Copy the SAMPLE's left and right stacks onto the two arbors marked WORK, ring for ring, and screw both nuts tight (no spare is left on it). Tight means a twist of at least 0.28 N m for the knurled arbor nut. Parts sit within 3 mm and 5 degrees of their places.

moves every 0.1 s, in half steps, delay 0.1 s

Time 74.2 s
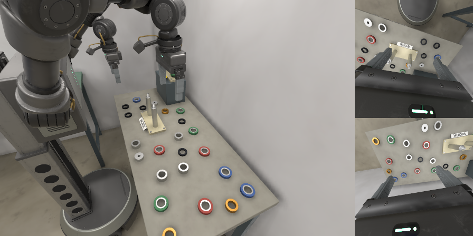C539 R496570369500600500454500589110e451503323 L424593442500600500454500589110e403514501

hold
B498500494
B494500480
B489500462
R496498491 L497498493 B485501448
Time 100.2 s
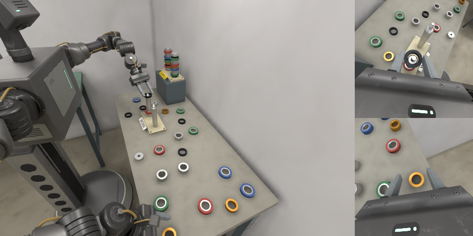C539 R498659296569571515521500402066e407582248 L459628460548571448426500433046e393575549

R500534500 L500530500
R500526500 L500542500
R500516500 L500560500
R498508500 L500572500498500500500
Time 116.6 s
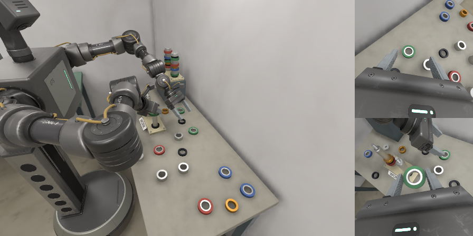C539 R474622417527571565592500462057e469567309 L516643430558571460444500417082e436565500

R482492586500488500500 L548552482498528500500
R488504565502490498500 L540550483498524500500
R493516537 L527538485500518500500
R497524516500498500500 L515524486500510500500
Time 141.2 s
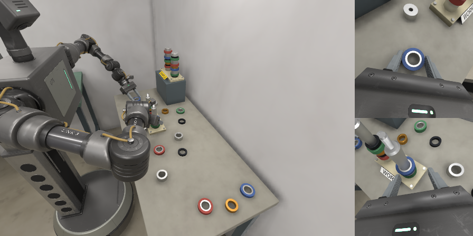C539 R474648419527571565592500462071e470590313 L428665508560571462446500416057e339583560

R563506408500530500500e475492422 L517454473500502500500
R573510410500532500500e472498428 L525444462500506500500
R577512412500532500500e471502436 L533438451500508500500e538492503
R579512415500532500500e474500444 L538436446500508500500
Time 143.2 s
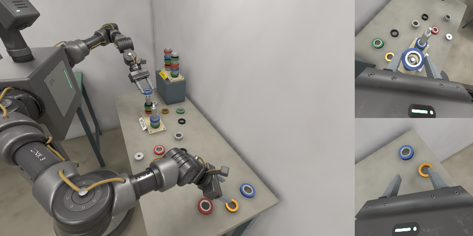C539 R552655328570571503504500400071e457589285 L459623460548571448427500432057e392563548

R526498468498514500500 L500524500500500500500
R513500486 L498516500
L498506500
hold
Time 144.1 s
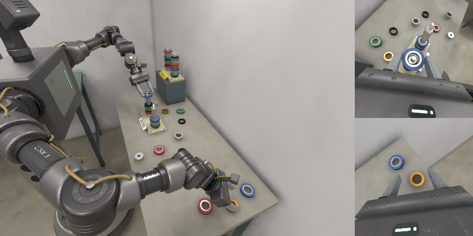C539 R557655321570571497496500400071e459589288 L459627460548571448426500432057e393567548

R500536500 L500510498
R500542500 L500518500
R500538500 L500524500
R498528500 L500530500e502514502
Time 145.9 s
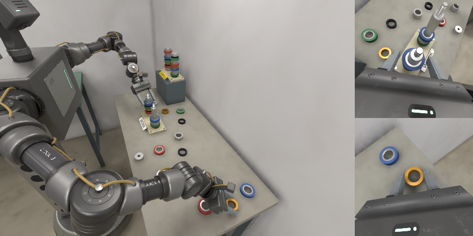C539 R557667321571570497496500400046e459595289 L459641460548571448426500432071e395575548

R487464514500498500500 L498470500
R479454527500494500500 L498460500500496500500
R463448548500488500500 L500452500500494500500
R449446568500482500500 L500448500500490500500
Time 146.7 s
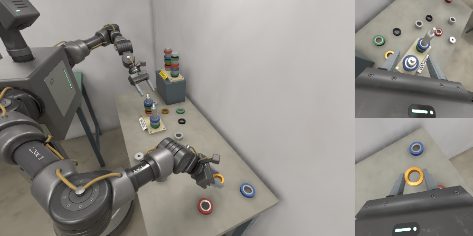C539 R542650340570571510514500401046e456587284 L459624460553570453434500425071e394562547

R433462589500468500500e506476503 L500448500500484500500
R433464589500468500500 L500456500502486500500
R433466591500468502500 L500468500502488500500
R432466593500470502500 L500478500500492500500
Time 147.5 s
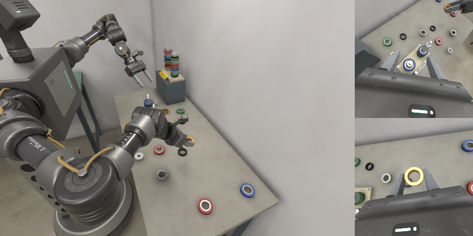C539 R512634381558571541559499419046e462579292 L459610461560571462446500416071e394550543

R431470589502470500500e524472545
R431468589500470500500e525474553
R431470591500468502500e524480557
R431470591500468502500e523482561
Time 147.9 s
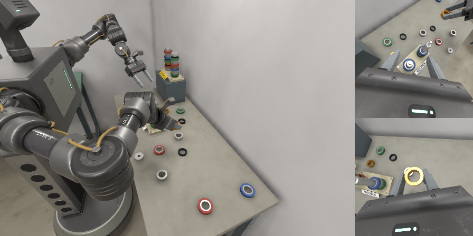C539 R497627400547571553575500434046e467574303 L459610460560571462446500416071e395550543

R431472589500470500500e522480567
R431474589500470500500e520478571
R431476589502470500500e516484568
R431480589502470500500
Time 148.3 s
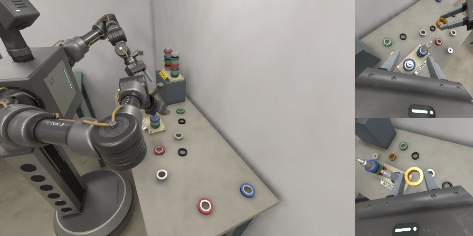C539 R482622419533571562588500453046e472569318 L459610460560571462446500416071e395550543

R442492575500474500500
R457504555500482500500
R474518532502488500500
R487526516
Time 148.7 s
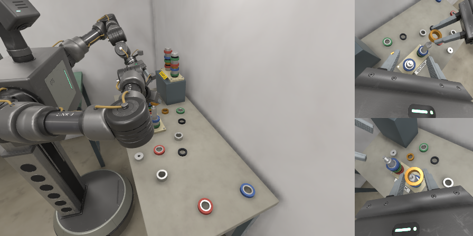C539 R471621434523571567595500468046e473571329 L459610461560571462446500416071e395550543

R497530506500498500500
R500526500
R498516500
hold
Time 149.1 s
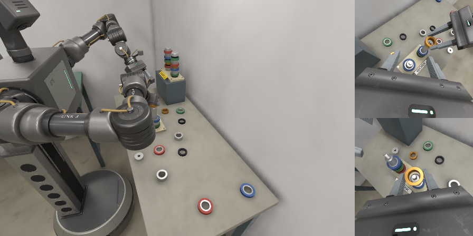C539 R470627435521571567595500470046e474575330 L459610460560571462446500416071e395550543

R500500500
R500500498
hold
R500502498
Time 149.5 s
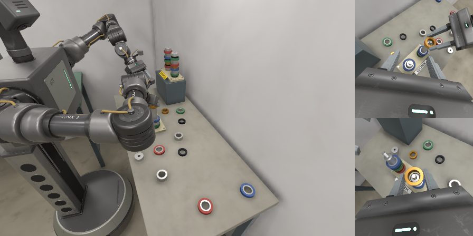C539 R470627435521571567595500470046e474575330 L459610460560571462446500416071e395550543

R500506498
R498514498
R498522500
R500536500
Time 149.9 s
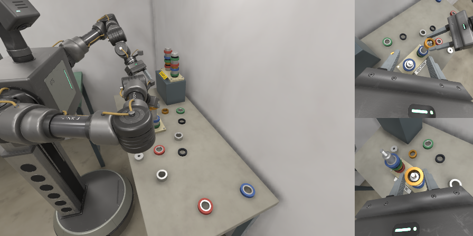C539 R470630435521571567595500470046e474577329 L459610460560571462446500416071e395550543

R500550498
R500560498
R500564498e495550495
R500548498e497536491
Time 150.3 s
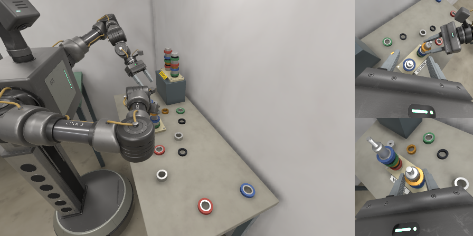C539 R470641435521571567595500470046e474586329 L459610460560571462446500416071e395550543

R500532498
R500516498
R500508500500500500515
hold
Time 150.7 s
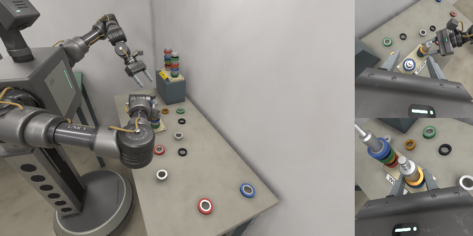C539 R470647435521571567595500470046e473592328 L459610460560571462446500416071e395550543

R500498498
hold
hold
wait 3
R496496489 L505506485
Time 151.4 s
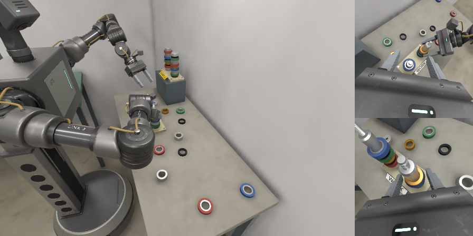C539 R470647435521571567595500470061e473592328 L459610460560571462446500416071e395550543

R493494472 L512512468
R495492448 L523520443
R499494427500504500511 L530526424500500500511e581494435
R506500410502506500500 L535530409e590492417
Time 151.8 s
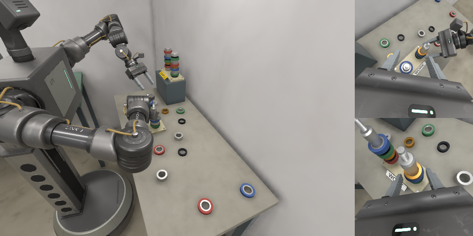C539 R469646429521571567595500470061e472591322 L462613454560571462446500416071e402550538

R513508397502508500500 L536532401
R519514394500510500500 L534538401
R525516395500510500500 L534542401
R529518397500510500500e443502398 L530546404
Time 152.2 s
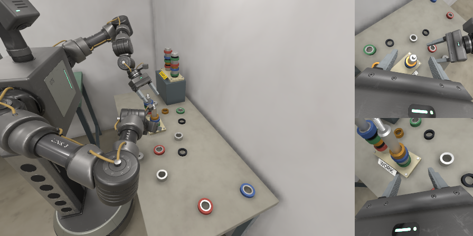C539 R473648405526570566593500463072e462593295 L470621431559571462446500416082e426552514

R531518396500512500500 L527552405
R531516396500512500500 L523560409e555542400
R531516394500510500500 L520566412
R531514394500510500500 L519570416
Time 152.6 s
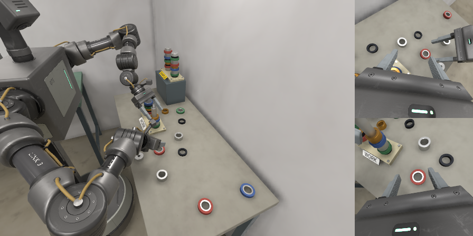C539 R479651383532570564590500455072e448592275 L476633411559571462446500416082e438561493

R529512396500512500500 L517576420
R526510403500510500500 L515576430
R522510413500510500500 L513568439
R514508435 L510552457e509538453
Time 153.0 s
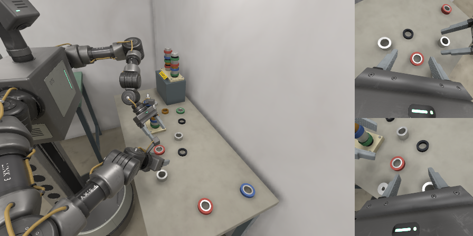C539 R485654364536570561586500449072e437591264 L479647396559571462446500416082e442572481

R509504461500504500500 L505532474e503520470
R505502483 L502514490e502512488
R501502494498502500500
R500500500
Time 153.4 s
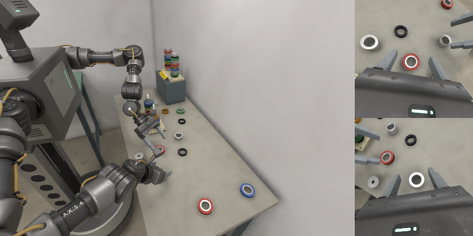C539 R487655353538570560584500446072e430590259 L481655389560571462446500416082e443578473

hold
L500502500500500500493
L500520500
L500536502
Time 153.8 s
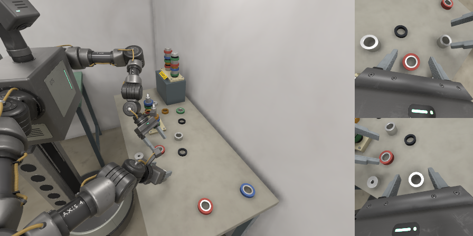C539 R487655353538571560584500446072e430590259 L481656389560570462446500416082e443579473

L500544502
L502544502
L500532500
L500520500
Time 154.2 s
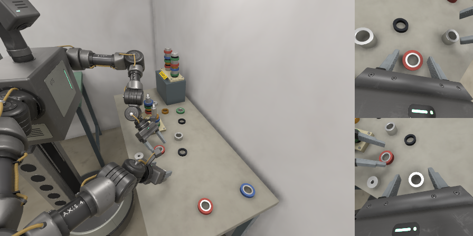C539 R487655353538571559584500446072e430590259 L481665389559571462446500416075e443586473

L500508500
L498504500500500500472
L498502500
hold
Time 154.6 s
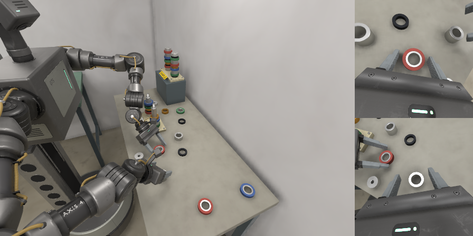C539 R487655353538571560584500446072e430590259 L481667389560571462446500416071e443587473

L500502500
hold
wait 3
L499488504
L498474510500498500500
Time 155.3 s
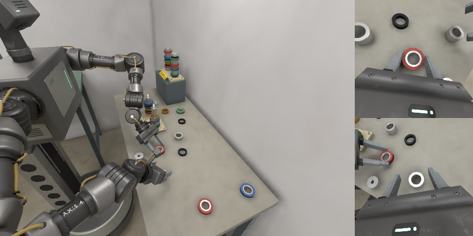C539 R487655353538571560584500446072e430590259 L481667389560571462446500416056e443587473

L498450522500494500500
L498434536500488500500e503444517
L495420550500478500500e498432512
L493416562500468500500e498422498
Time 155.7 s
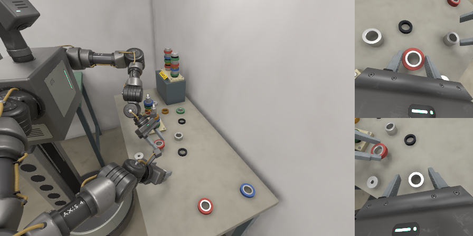C539 R487655353538571560584500446072e430590259 L480658393561570464450500413056e443580476

L494416564502462500500
L494418564502462500500
L494420564502462500500e485402471
L492424566502460500500e471372456
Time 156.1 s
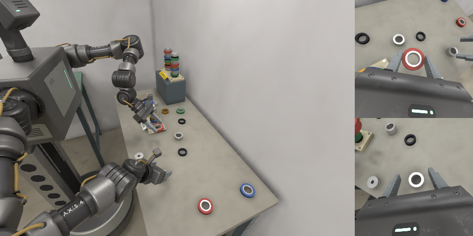C539 R487655353538571560584500446072e430589260 L479640406568571480472499404056e442564475

L489424569502460500500e456358451
L487428571502462500500e445364455
L484446566500466500500e449396466
L480466564500470500500e465436481
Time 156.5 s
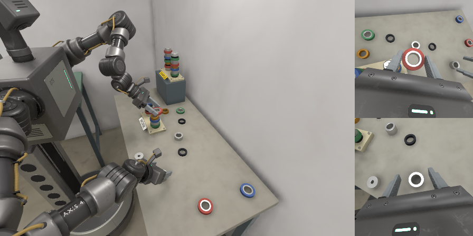C539 R487655353538571560584500446072e430589260 L476623422571571502503500400056e431531466

L480486555502476500500e481470491
L482502545502480500500e487480483
L486518530500486500500e491486472
L491524515500492500500e499500473
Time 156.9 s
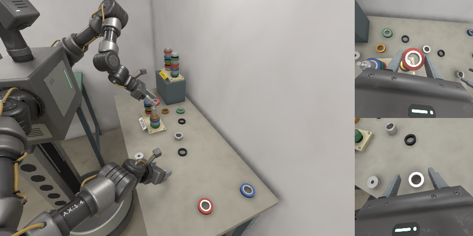C539 R487655354538571559584500446072e430589260 L473621432570571513518500402056e428527464

L495528505e508514481
L497528504
L500518502
hold
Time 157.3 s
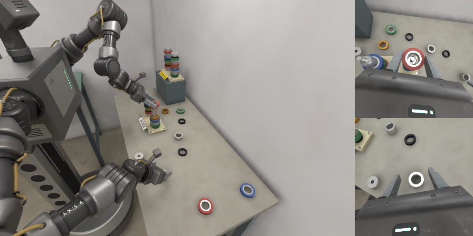C539 R487655353538571560584500446072e430589260 L472627434569571515521500402056e430529459

hold
hold
hold
R500516500500500500493 L500504502
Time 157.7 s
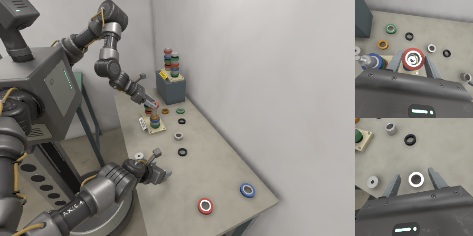C539 R487655353538571560584500446072e430589260 L472627434569571515521500402056e430529459

R498532500 L500508502
R498540500 L500516500
R500542500 L500522500
R500534500 L500530500
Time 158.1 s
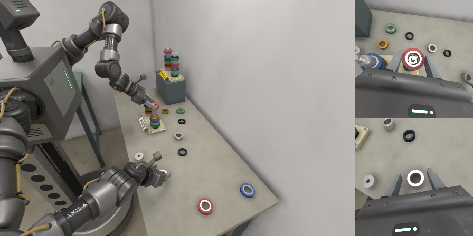C539 R487661353538571560584500446065e431592260 L472629434569571515521500402056e430531459

R500524500 L500538500
R500514500 L500546500
R500508500e506496503 L500548500
L500538500
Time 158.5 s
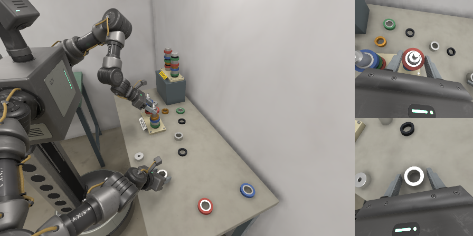C539 R487667353538571560584500446065e432594261 L472638434569571515521500402056e435540456

R500500500500500500472 L500524500
L500512500
L500508500500500500515
hold
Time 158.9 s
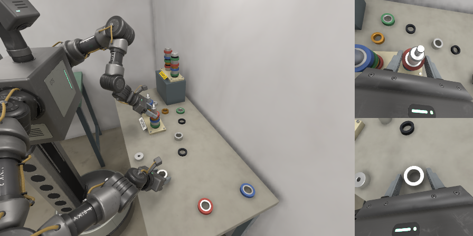C539 R487667353538571560584500446056e432593261 L472643434569571515521500402056e436543455

L500502500
hold
L500498502
hold
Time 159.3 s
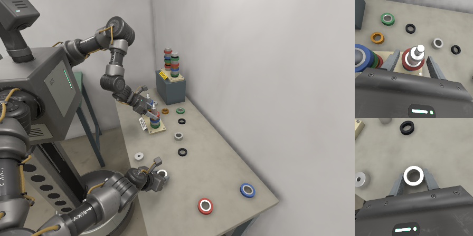C539 R487667353538571560584500446048e432593261 L472644434569571515521500402071e436544455

hold
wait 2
R499490504 L500492500
R498478510 L502482500
R496462524 L506472503
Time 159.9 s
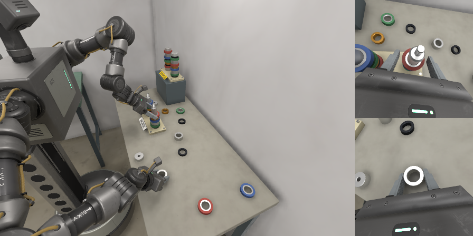C539 R487667353538571559584500446048e432593261 L472643434569571515521500402071e436543455

R491450539500498500500 L509468506500502502500
R487438563500494500500 L516470511499504504500e491470541
R483434580500492500500 L527474517499504508511
R482436590500492500500 L537486521496506511500
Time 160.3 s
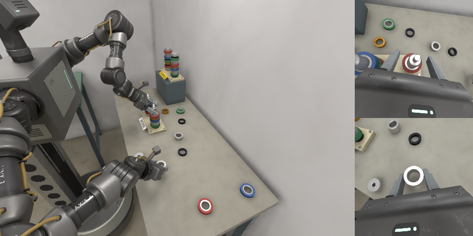C539 R485657361537571560585500448048e436591264 L474637435568572514520500402071e434538461

R481438592500492500500 L544496526495510515500
R481442594500490500500 L548506535496514520500
R481442594500490500500 L551514542496516524500
R479444592500490500500e565466581 L547520543498518524500
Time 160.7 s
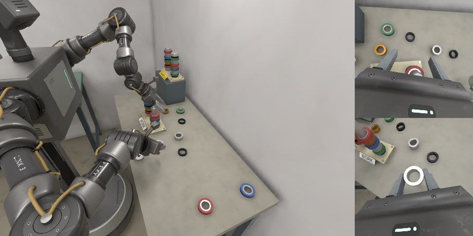C539 R480642383533571563589500454048e454586280 L484636442559581507512500401082e433539484

R479444594500490500500e564456587 L543526542497518526500
R479446594500490500500e556452594 L539528542499518526500
R479448596500492500500 L537530545500518524500e503544537
R481448596502492500500 L532528546500518524500e508544526
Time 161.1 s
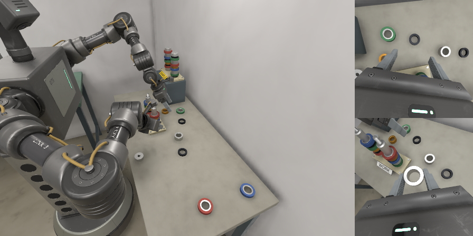C539 R476630404528571565592500460048e466577300 L494641451542591500499500400082e433547494

R480452598502490500500 L530532548501518527500
R481456596500490500500 L530530550504518525500
R479468592500492500500 L526534549504516525500e520546481
R484484574500494498500 L525532551504516523500e520552477
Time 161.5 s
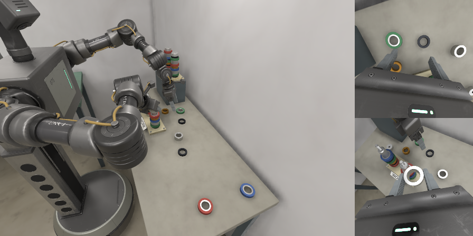C539 R473622422524571566594500466048e471571316 L500648460526596497487500401082e435552494

R490502555500494498500 L523532551506516523500e524556460
R496516532 L521528551506516523500e527562440
R498524514 L519526542506514521500e526566421
R497528504502500500500 L515518531505510515500e519556426
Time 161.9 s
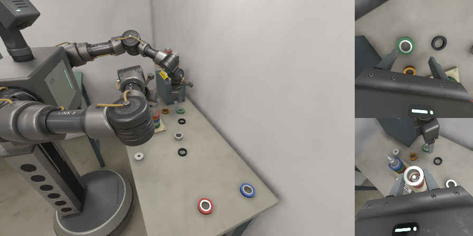C539 R470623435522571567595500470048e474571330 L505655473505600498474499403082e442568481

R500526500 L511508518505506507500e510540447
R498516500 L506500509502504502500
L501500504
hold
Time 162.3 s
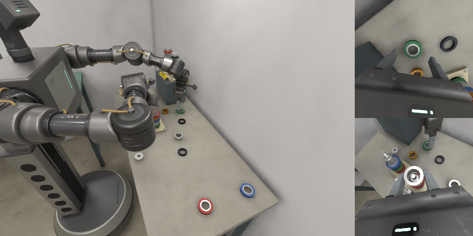C539 R470627435522571568595500470048e474575330 L507657476500600499470499405082e443574474

hold
R500502500 L500514500502500500493
R500506500 L500530502
R500514500 L500542502
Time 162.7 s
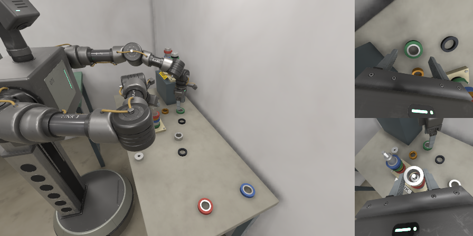C539 R470628435522571567595500470048e474575330 L507658477500600500470500405082e443575473

R500522500 L502542502
R500536500 L500534500
R500546498 L500524498
R500540498 L500514498
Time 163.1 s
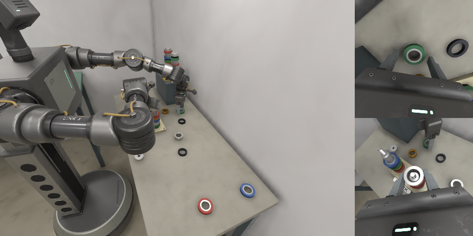C539 R470634435522571567595500470048e474582329 L507667477499600500469500405075e443583472

R500528500 L500508500
R500516500
R500510500500500500514 L500500500500500498472
R500502500 L500500500
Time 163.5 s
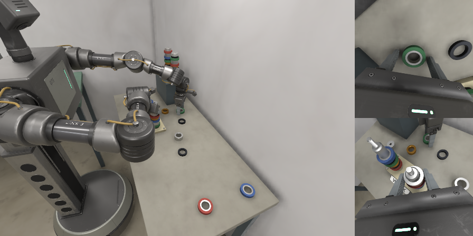C539 R470640436521571568595500470048e474586329 L507669477500600500470500405075e443583472

hold
hold
hold
hold
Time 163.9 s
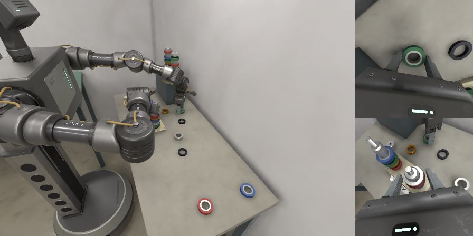C539 R470640436521571568595500470062e474586329 L507669477500600500469500405057e443583472

hold
hold
R499494496 L496488497
R497488491 L493474493
R495482485 L483454483500502500500
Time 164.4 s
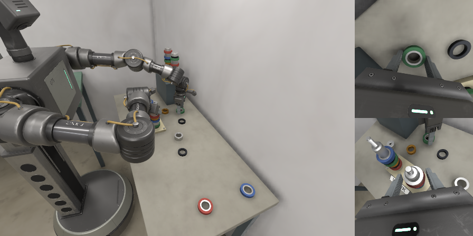C539 R470639435521571568595500470062e474586329 L507667476500600500469500405057e443582473

R492482478 L471438468500506502500e496440534
R493486472e496480475 L461424456498514502500
R496492469500502500500 L451416446500520502500
R500500465500504500500 L448414442500522500500
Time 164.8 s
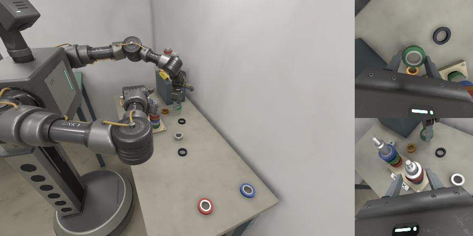C539 R469636429522570568595500469062e473581323 L499651468501600500461500408057e441564483

R505514462500504500511 L444418437500524502500
R517520462500506500500 L444420437500526502500
R529524465500508500500 L444420437500526502500
R540530469500508500500 L444424437500524502500
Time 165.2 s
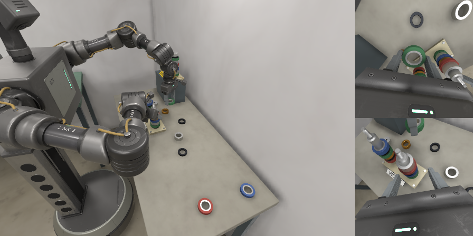C539 R473640421525571566594500465073e471585315 L488634454501600500445501417057e436549486

R552532473500510500500 L443430435500524502500e474430485
R563534477500512500500 L443444435500524502500e476434477
R573532481500514500500 L444462439500520502500e482452478
R575534487500514500500 L453486447500516502500
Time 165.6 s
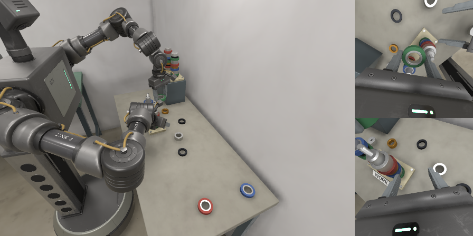C539 R486647416530571564590500457073e469591309 L476622441501600500431501427057e432536482

R577532492500514500500 L463504459500514502500
R572530495500514500500 L474520473
R565526498500512500500 L485528483498504502500
R547520498500510498500 L493530493
